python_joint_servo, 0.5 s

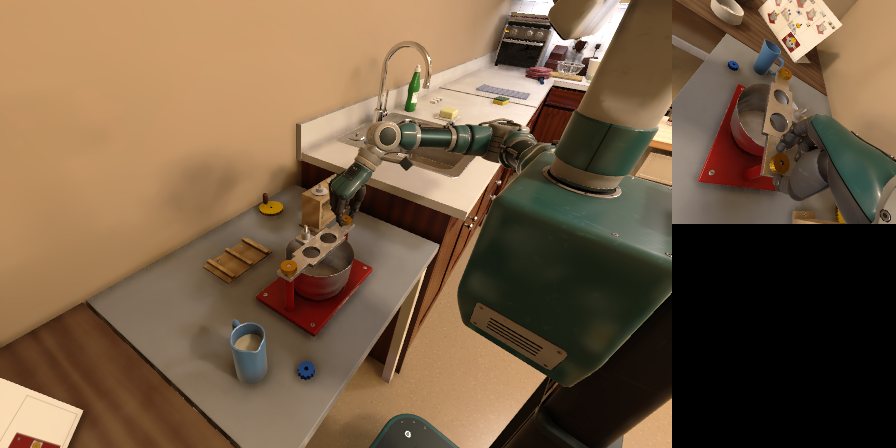R joints 72 59 -76 112 100 -60 -34, 465 -108 154, 1 0 -100, 17 99 0, 17, tips 9 25 124, 23 68 125, 7 45 69, -10 42 62, -22 41 56. Torso joints 676. Base. Camera 49 450 627, 51 -63 -58, -75 -66 7
arm.servo_j([1.255, 1.036, -1.322, 1.953, 1.750, -1.044, -0.594])
arm.gripper.move(0.017)
arm.move_thumb(0.009, 0.025, 0.124)
arm.move_index(0.023, 0.068, 0.125)
arm.move_middle(0.007, 0.045, 0.069)
arm.move_ring(-0.010, 0.042, 0.062)
arm.move_little(-0.022, 0.041, 0.056)
torso.move(0.676)
base.move(0.000, 0.000, 0.000)

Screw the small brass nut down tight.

arm.servo_j([1.255, 1.036, -1.322, 1.952, 1.748, -1.044, -0.594])
arm.gripper.move(0.001)
arm.move_thumb(0.012, 0.045, 0.123)
arm.move_index(0.024, 0.047, 0.121)
arm.move_little(-0.021, 0.041, 0.055)
